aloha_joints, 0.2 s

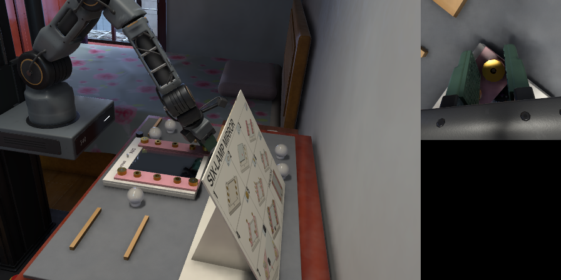R joints 9 36 109 64 31 68, 559 5 65, 38 41 -83, 73 -69 0, 29. Torso joints 440. Base. Camera 716 -966 599, -13 87 -47, 98 18 6
[0.165, 0.624, 1.911, 1.124, 0.539, 1.189, 0.31, 0.440, 0.000, 0.000, 0.000]

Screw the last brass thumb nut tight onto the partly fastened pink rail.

[0.179, 0.676, 1.768, 0.830, 0.757, 1.153, 0.31, 0.440, 0.000, 0.000, 0.000]
